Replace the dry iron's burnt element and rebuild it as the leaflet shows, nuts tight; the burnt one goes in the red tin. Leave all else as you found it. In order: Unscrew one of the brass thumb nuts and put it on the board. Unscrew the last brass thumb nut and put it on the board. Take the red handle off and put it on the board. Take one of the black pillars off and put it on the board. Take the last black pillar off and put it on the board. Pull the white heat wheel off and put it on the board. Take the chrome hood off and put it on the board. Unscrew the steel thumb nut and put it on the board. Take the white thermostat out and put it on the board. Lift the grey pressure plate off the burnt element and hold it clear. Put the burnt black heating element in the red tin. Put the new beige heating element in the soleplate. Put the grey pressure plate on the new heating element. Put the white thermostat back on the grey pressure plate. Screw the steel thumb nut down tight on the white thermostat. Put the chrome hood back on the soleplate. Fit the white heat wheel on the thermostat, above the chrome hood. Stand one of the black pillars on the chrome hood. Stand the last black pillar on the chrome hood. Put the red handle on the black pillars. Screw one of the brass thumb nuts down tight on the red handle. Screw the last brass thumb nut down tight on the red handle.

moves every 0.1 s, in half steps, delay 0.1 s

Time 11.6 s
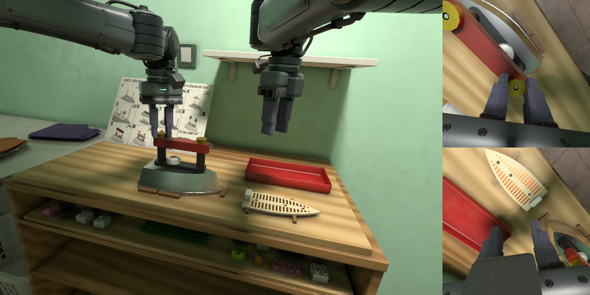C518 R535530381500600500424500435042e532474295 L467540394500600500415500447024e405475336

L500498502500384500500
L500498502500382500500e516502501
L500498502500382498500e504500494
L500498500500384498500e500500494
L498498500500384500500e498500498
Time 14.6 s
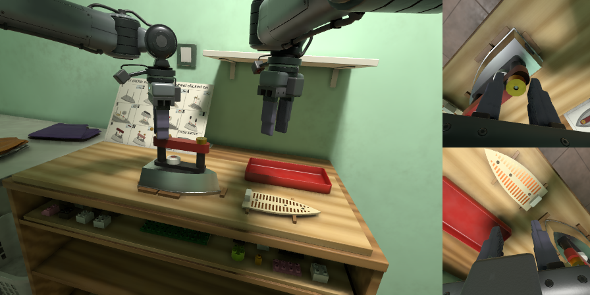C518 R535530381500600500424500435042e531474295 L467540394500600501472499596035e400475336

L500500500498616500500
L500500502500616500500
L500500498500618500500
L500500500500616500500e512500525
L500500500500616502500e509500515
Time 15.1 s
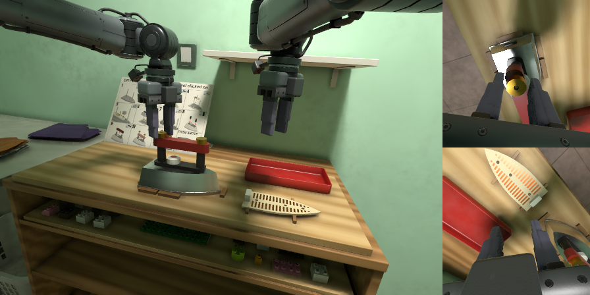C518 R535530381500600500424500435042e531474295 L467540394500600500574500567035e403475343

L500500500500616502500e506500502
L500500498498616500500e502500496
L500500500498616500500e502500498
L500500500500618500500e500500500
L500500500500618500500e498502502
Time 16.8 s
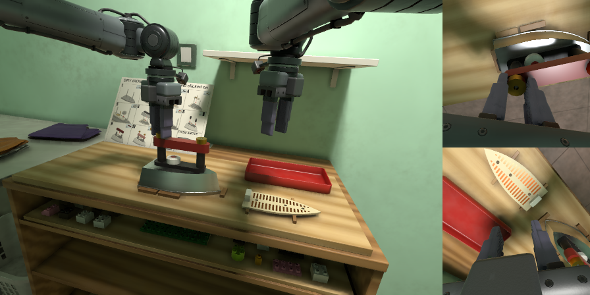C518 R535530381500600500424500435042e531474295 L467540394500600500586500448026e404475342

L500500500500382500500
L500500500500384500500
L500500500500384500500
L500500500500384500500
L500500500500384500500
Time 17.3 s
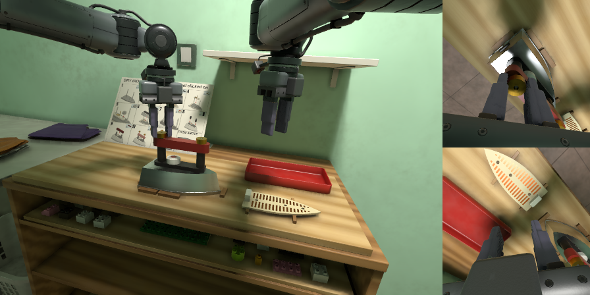C518 R535530381500600500424500435042e531474295 L467540394500600500583500555026e401475336

L500500500500384500500
L500500500500384498500
L500500500500384498500
L500500500500382500500
L500500500500384500500
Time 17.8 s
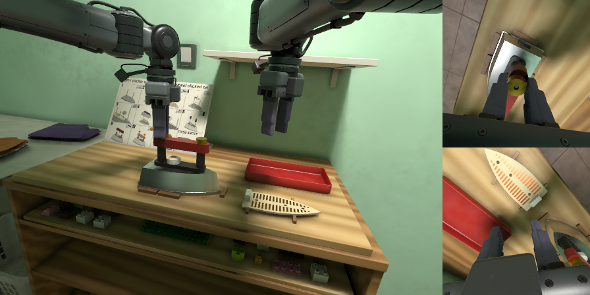C518 R535530381500600500424500435042e531474295 L467540394500600500476500597026e400475334

L500500500500384500500
L500500502500384500500
L500500502500384500500
L500500502500384500500
L500500502500382500500e525502510
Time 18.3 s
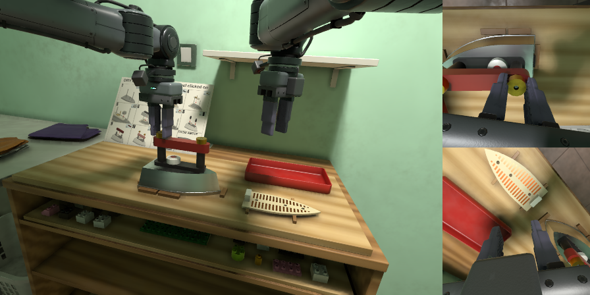C518 R535530381500600500424500435042e531474295 L467540394500600500405500532026e401475335

L500500502500382500500
L500500502500384500500
L500500502500384500500
L500500500500382500500
L500500500500382500500e518500503
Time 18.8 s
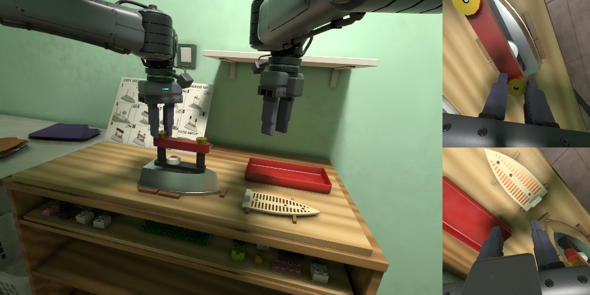C518 R535530381500600500424500435042e532474295 L467540394500600500439500421026e410475338

L500500500500384500500e502500500
L500500500500384500500e498500500
L500500500500384500500e500500500
L500500500500384500500e500500500
L500500500500384500500e500500500
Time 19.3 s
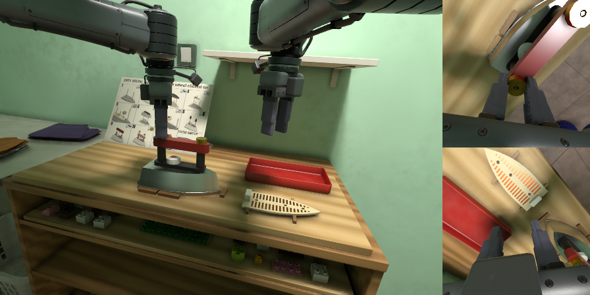C518 R535530381500600500424500435042e532474295 L467540394500600500544500410026e411475338

L500500500500394500510e500500500
L500500500500434500509
L500500500500484500500
L500500500500544500500
L498500500500590500500
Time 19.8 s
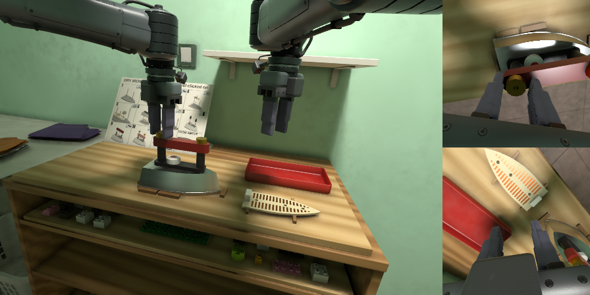C518 R535530381500600500424500435042e532474295 L467540394500600500579500438036e411475338

L498500500500610500500
L500500502500616500500
L502500500500618500500
L500500500500616500500
L500500500500616498500
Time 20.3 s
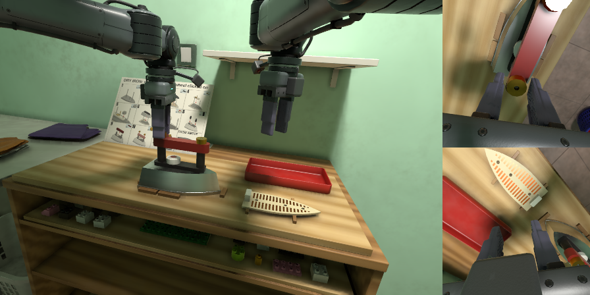C518 R535530381500600500424500435042e532474295 L467540394499600500484500401035e404475337

L500500500500616498500
L500500500500616500500
L500498500500616500500
L500498500500616500500
L500500500498616500500
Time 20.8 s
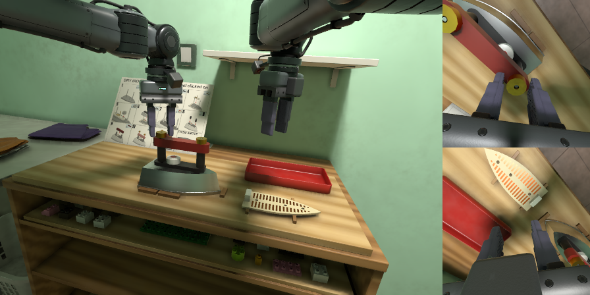C518 R535530381500600500424500435042e532474295 L467540394500600501404500471035e400475335

L500502500498618500500
L500500500500618500500
L500500498500616500500
L500500500500616500500
L502500500500616500500
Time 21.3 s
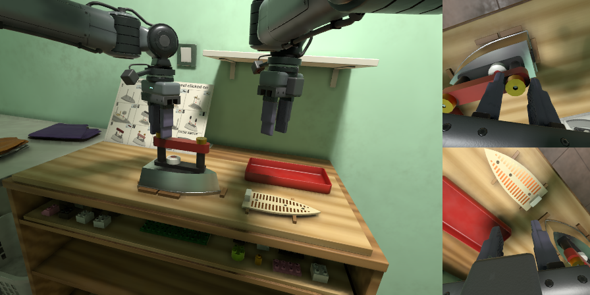C518 R535530381500600500424500435042e532474295 L467540394500600500433500574035e400475335

L502500500500616500500e515500517
L500500500498616500500
L500500502498616500500
L500500500500616500500
L500500500500616500500
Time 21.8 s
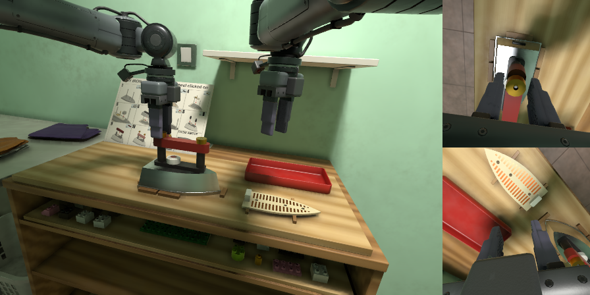C518 R535530381500600500424500435042e532474295 L467540394500600500537500593035e403475339

L500500500500618500500
L500500500500618500500e509498519
L500500500500616502500e504500500
L500502496500616502500e502500494
L500500498500616500500e500500498
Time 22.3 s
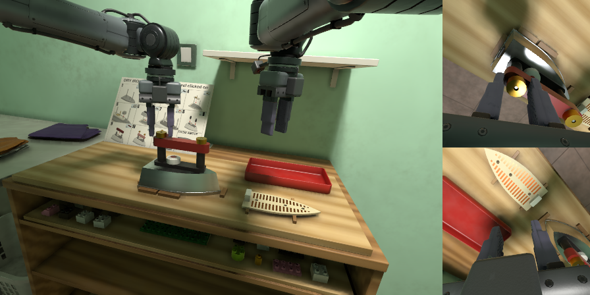C518 R535530381500600500424500435042e532474295 L467540394500600500600500507035e405475345

L498500502500616500500e500498500
L500500500500616500500e500498502
L500500498500610500465e500498500
L500500500500568500500
L500500500500524500500
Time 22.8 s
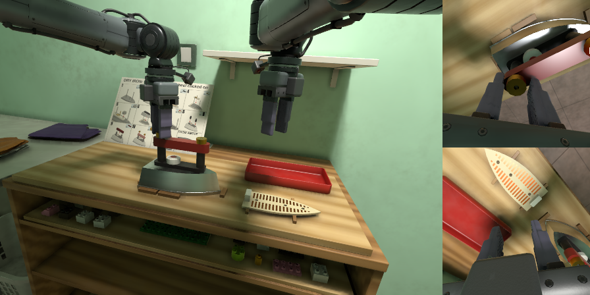C518 R535530381500600500424500435042e532474295 L467540394500600500556500417035e405475345

hold
hold
L500500502500500500500
hold
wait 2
L500500500500450500500
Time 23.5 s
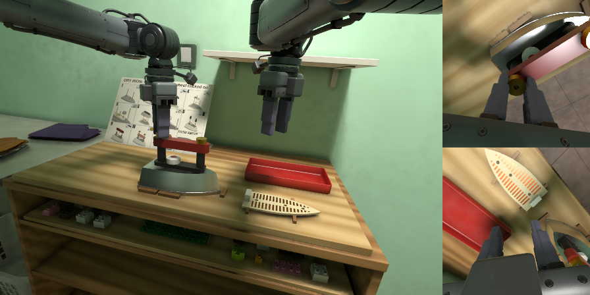C518 R535530381500600500424500435042e532474295 L467540394500600500552500415024e405475345

L500500500500400500500
L500500500500384500500
L500500502500384500500
L500500502500382500500
L500500502500382500500
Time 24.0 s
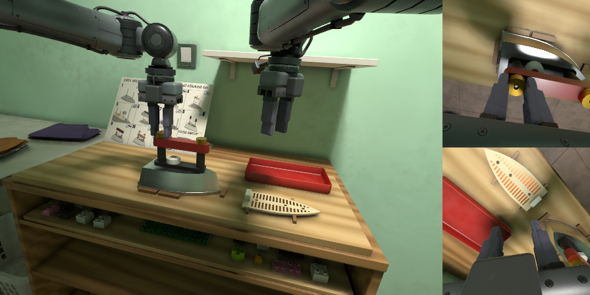C518 R535530381500600500424500435042e532474295 L467540394500600500600500491024e403475339

L500500502500384498500
L500500502500384498500
L500500502500384500500
L500500502500384500500
L500500502500384500500
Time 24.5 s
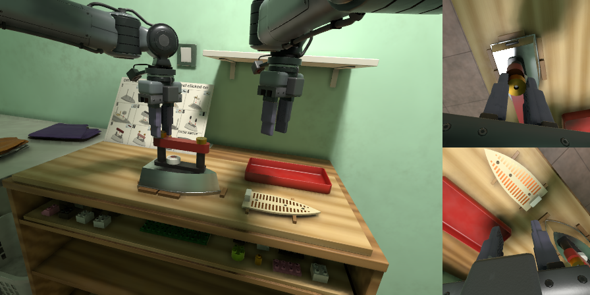C518 R535530381500600500424500435042e532474295 L467540394500600500552500586024e400475335

L500500500500382500500
L500500500500382500500
L500500500500384500500
L500500500500384500500
L500500500500384500500
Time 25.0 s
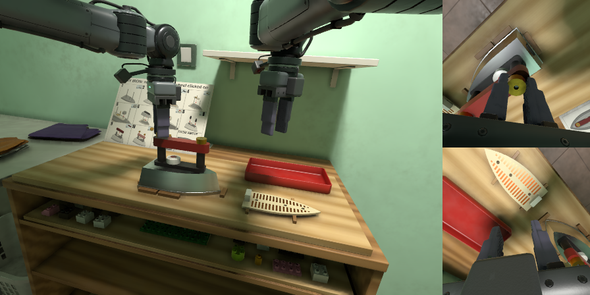C518 R535530381500600500424500435042e532474295 L467540394500600500445500584024e400475334

L500500500500384500500
L500500500500382500500e519500509
L500500500500384500500
L500500500500384500500
L500500500500384500500
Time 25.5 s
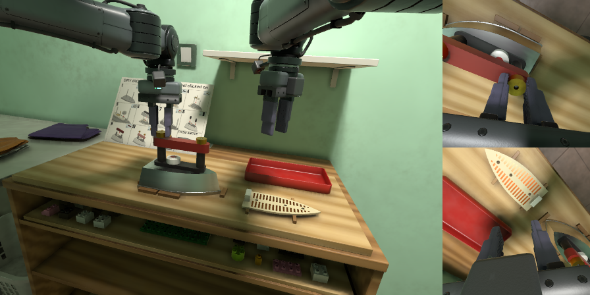C518 R535530381500600500424500435042e531474295 L467540394500600500401500487024e404475336

L500500500500384500500
L500500500500384500500
L500500500500384500500e520500505
L500500500500382500500e504500500
L500500500500382500500e498500500
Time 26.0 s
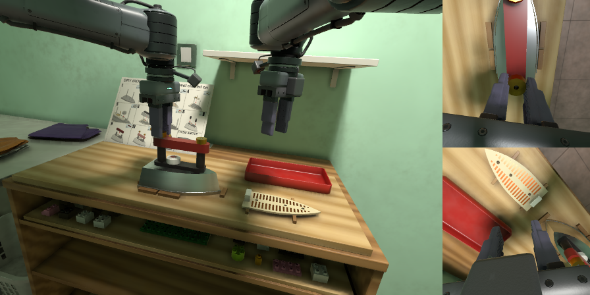C518 R535530381500600500424500435042e531474295 L467539394500600500469500405024e410475338

L500500500500384500500e500500500
L500500500500384500500e500500502
L500500500500384500500e500500500
L500500500500394500511e498500500
L500500500500434500500
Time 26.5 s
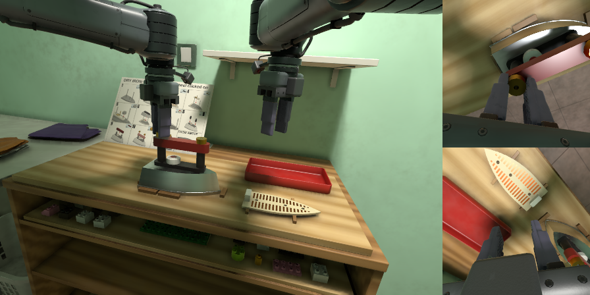C518 R535530381500600500424500435042e532474295 L467539394500600500571500429024e410475338

L500500500500484500500
L500500500500540500500
L500500500500586500500
L498500500500608500500
L500500502500616500500
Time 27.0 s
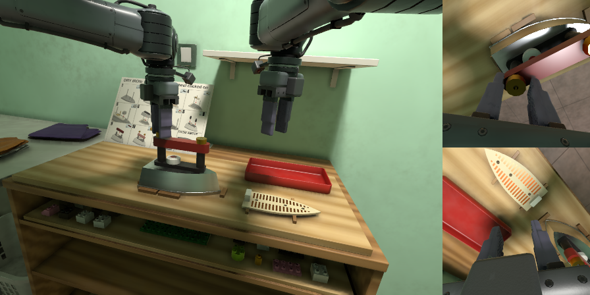C518 R535530381500600500424500435042e532474295 L467540394500600500541500409035e406475338

L500500502500616500500
L500500500500616500500
L500500498500616498500
L500500500500616498500
L500500500500618500500
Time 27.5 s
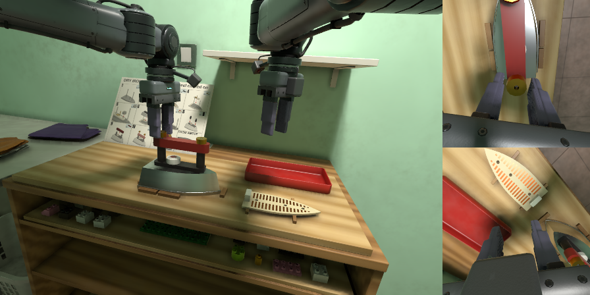C518 R535530381500600500424500435042e532474295 L467540394500600500436500423035e401475335

L500498500500618500500
L500500500498616500500
L500500500498616500500
L502500500500616500500
L502500500500616500500
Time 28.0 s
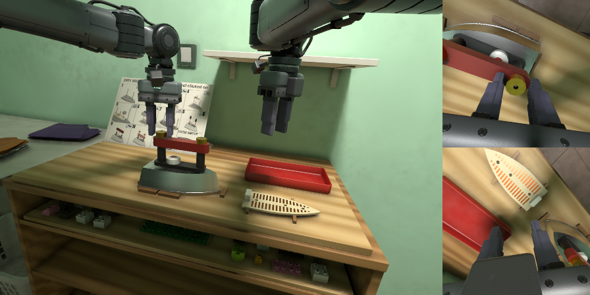C518 R535530381500600500424500435042e532474295 L467539394500600500401500514035e400475334

L500500500500616500500
L500500500500616500500
L500500500500616500500
L500500500498616500500
L500500500498616500500e517500519
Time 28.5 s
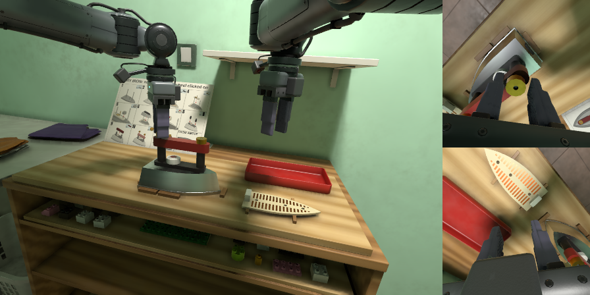C518 R535530381500600500424500435042e532474295 L467539394500600500469500595035e400475336

L500500500500616500500
L500500500500616500500
L500500500500616500500
L502500500500616500500
L500500500500616500500e513502513
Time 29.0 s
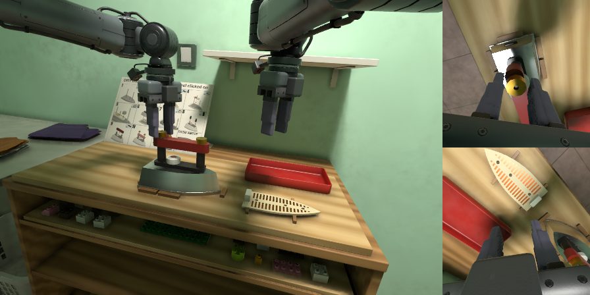C518 R535530381500600500424500435042e531473295 L467539394500600500572499569035e403475342

L500500500498618500500e510502497
L500502496498618502500e506500496
L500500500500616502500e498500500
L498500502500616500500e498502500
L498500498500618500500e498502500
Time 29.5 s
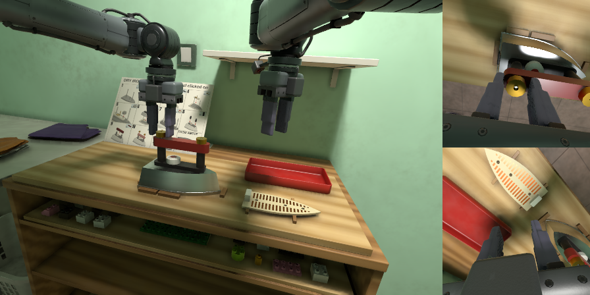C518 R535530381500600500424500435042e531474295 L467539394499600500594500465035e405475344

L500500500500610500465e498500502
L500500500500568500500
L500500500500524500500
L500500500500504500500
hold
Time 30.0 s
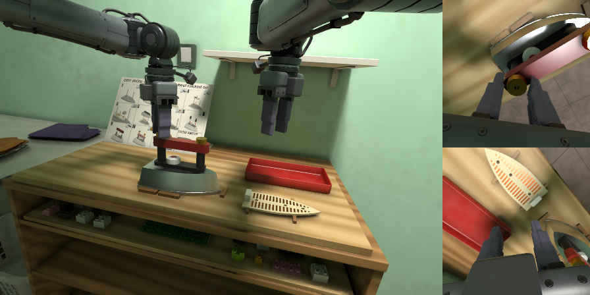C518 R535530381500600500424500435042e531474295 L467539394500600500554500416027e405475345

hold
hold
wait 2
L500500500500450500500
L500500500500400500500
L500500500500384500500
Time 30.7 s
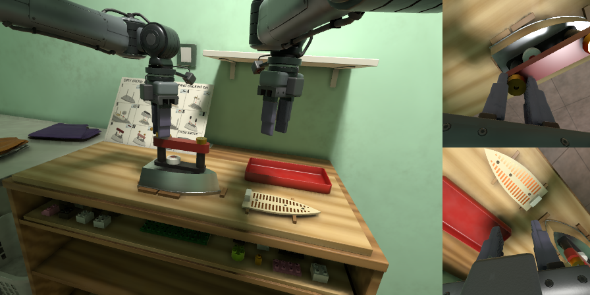C518 R535530381500600500424500435042e531474295 L467539394500600500566500425026e405475343

L500500500500382500500
L500500500500382500500
L500500502500384500500
L500500502500384500500
L500500502500384500500
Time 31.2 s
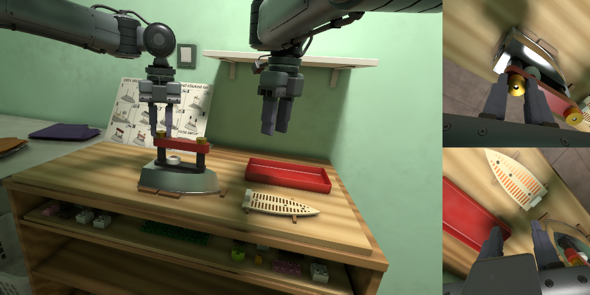C518 R535530381500600500424500435042e531474295 L467539394500600499596500526026e402475337

L500500500500384500500
L500500500502384500500
L500500500500384500500
L500500500500382500500
L500500500500382500500
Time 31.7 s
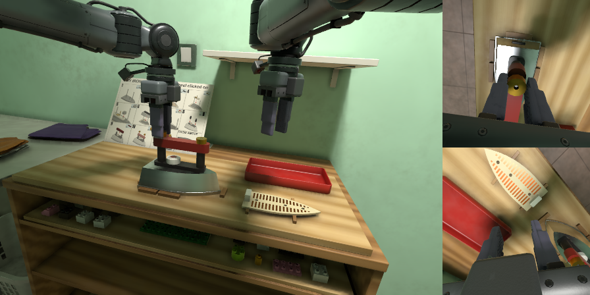C518 R535530381500600500424500435042e531474295 L467539394500600500518500598026e400474334

L500500500500384500500
L500500500500384500500
L500500500500384500500
L500500500500384500500
L500500500500384500500e519502509
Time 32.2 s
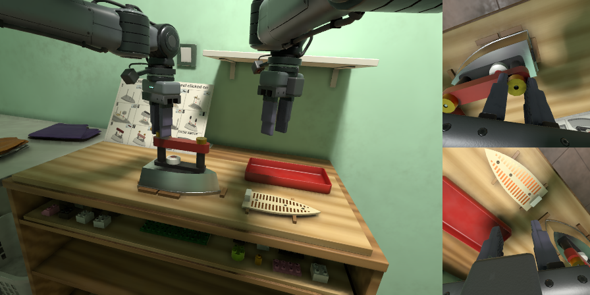C518 R535530381500600500424500435042e531474295 L467539394500600500419500559026e401475335

L500500500500384500500
L500500500500384500500
L500500500500382500500
L500500500500382500500
L500500500500384500500
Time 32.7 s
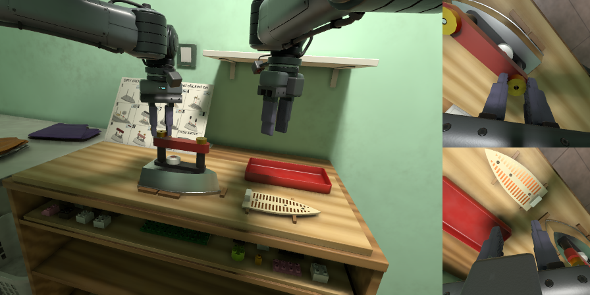C518 R535530381500600500424500435042e531474295 L467539394500600500412500453026e406475337

L500500500500384500500e516500505
L500500500500384500500e502500500
L500500500500384500500e498500500
L500498500500382500500e496500502
L500496500500384500500e496500506
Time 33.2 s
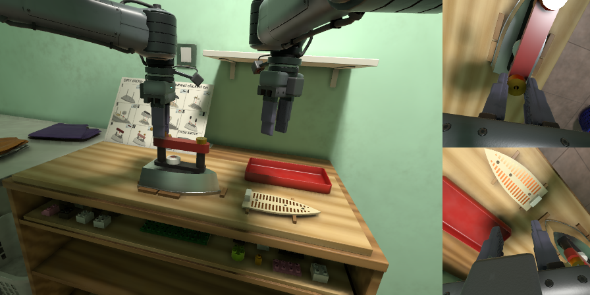C518 R535530381500600500424500435042e531474295 L467539394500600500504500400026e410475338

L500496500500386500500e496500506
L500498500500396500500e496500504
L500498500500438500500
L500498500500480500500
hold
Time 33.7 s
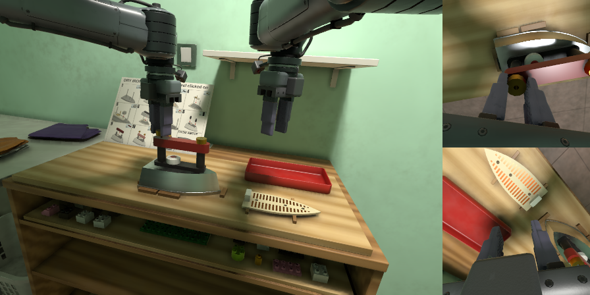C518 R535530381500600500424500435042e532474295 L467539394500600500582500443026e409475339

hold
L500484502e476500520
R498500500 L500466502e455498539
R488500503 L494454504500506500500
R476500504 L488454505500514500500
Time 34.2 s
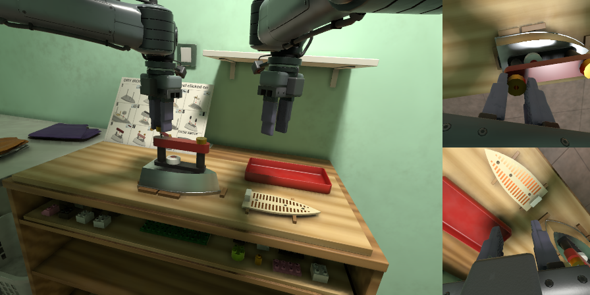C518 R535530381500600500424500435042e532474295 L467535394500600500583500444026e404475344

R453500507 L465466515500540500500
R431502509 L440482526498568500500
R419502512500498500500 L419504536498590500500
R415500514 L411522542500604500500
R413500514 L409536541502606500500
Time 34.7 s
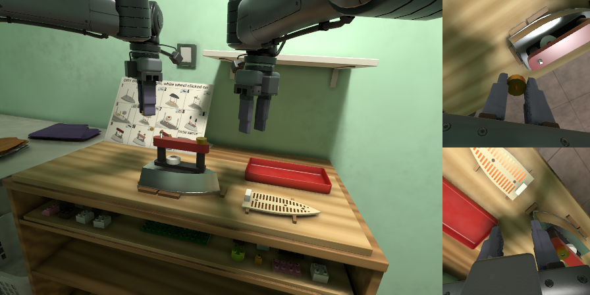C518 R518530384500600500425500434042e534474301 L452529401500600499538499407026e393474340

R413502512 L407544541502604500500
R417500512 L409548541502604500500
R425500513500498500500 L411550542502604500500
R445500508 L411550542500602500500
R466500504 L411548542500602500500
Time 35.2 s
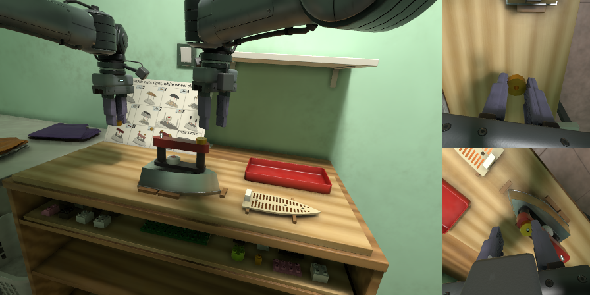C518 R496530387501600500425500433042e532475311 L427541413500600500442500418026e404474328

R484500503 L413546542502604500500
L413546540502602500500
L417544538500594500500
L427538535500586500500
L448528524500564500500
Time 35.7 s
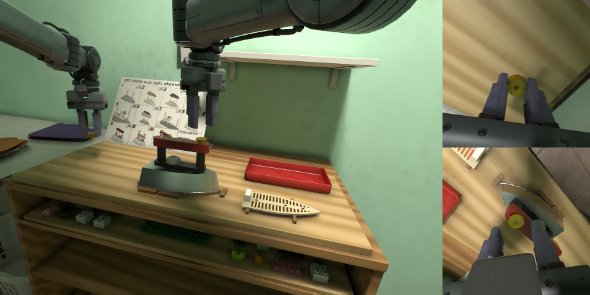C518 R493530388500600500425500433042e531475312 L405553423500600500400500490026e404475335

L469516514500538500500
L485508507502516500500
L496502502502504500500
hold
hold
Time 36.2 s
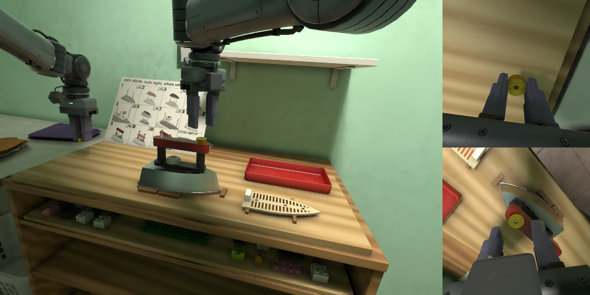C518 R493530388500600500425500433042e531475312 L397557427500600500403500524026e399475341

R500512502 L500518500
R500524502 L500538500
R500536500 L500556502
R502540500 L500564502500500500500
R500532500 L500550500
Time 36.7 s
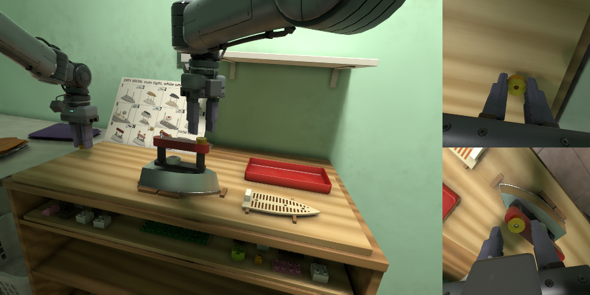C518 R493535388500600500425500433042e526475310 L397565427500600500403500524026e398474344

R500518500500500502460 L500528500500500500511
R500508500500500502460 L500512500
R500502500502500500460
hold
R500500500500500500472
